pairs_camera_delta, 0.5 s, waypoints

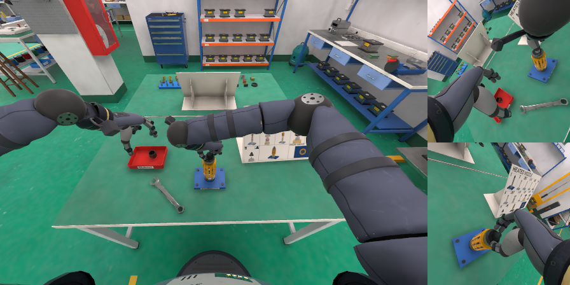R -20 47 602, 0 66 75, 75 -50 44, 30, tips 15 24 124, 24 69 125, 6 69 125, -10 41 66, -22 40 59. L -239 -2 501, 0 67 74, -49 64 -58, 80, tips 15 1 125, 24 -94 126, 6 -94 125, -10 -41 67, -21 -39 60. Base. Head 0 48. Camera 680, 0 -67 -74

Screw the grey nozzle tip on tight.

R: position x=+1 y=+0 z=+0 rotation rx=-0.2 ry=-41.3 rz=-45.6 grip=+1 thumb thumb_x=+0 thumb_y=+0 thumb_z=+0 index index_x=+0 index_y=+0 index_z=+0 middle middle_x=+0 middle_y=+0 middle_z=+0 ring ring_x=+0 ring_y=+0 ring_z=+0 little little_x=+1 little_y=+0 little_z=+1 | L: position x=+0 y=+0 z=+0 thumb thumb_x=+0 thumb_y=+0 thumb_z=+0 index index_x=+0 index_y=+0 index_z=+0 middle middle_x=+0 middle_y=+0 middle_z=+0 ring ring_x=+0 ring_y=+0 ring_z=+0 little little_x=+0 little_y=+0 little_z=+0 | base forward=+0 left=+0 turn_left=+0.0
